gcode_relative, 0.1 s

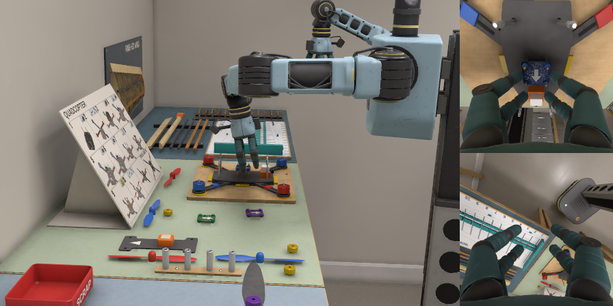R 326 -424 254, 0 0 -100, -70 71 0, 42, tips 19 -29 131, 19 29 131, -19 29 131, -19 -29 131. L 436 -1 60, -20 -4 -98, 26 -97 -1, 38, tips 18 27 131, 19 -28 131, -19 -21 130, -19 21 130. Base. Camera 9 1534 509, 29 -92 -26, -95 -31 2

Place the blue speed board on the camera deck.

T2 G91 G1 X0.0 Y0.4 Z-3.1 A0.0 B0.0 C0.0 S22.9
